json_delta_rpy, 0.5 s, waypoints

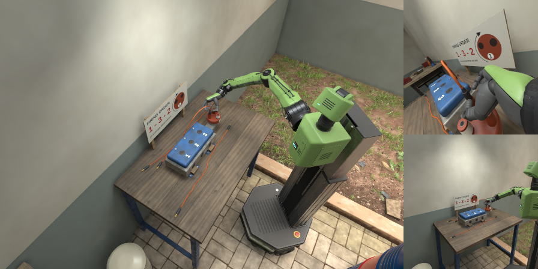R 440 -505 162, 26 82 -51, 96 -28 5, 16, tips 17 25 107, 17 70 108, 6 43 74, -10 41 66. Base. Camera 766 610 1389, -15 -60 -78, -97 22 1

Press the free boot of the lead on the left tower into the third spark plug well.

{"arm": {"position": {"x": 39.4, "y": -52.6, "z": 35.0}, "rotation": {"roll": -9.4, "pitch": -8.8, "yaw": -6.8}, "thumb": {"thumb_x": 0.2, "thumb_y": -0.1, "thumb_z": 0.0}, "index": {"index_x": -0.2, "index_y": 0.7, "index_z": -0.1}, "middle": {"middle_x": 0.0, "middle_y": 0.4, "middle_z": -0.5}, "ring": {"ring_x": 0.0, "ring_y": -0.1, "ring_z": -0.6}}}
